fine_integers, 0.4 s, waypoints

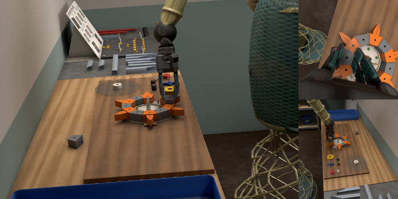R 507 118 91, -4 38 -92, 99 11 1, 34. Camera 440 1735 704, 8 -93 -36, -100 -6 -6
50675,11768,9113,-18833,-21120,-3779,3385

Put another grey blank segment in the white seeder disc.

50666,11733,8123,-18835,-21120,-3785,2414
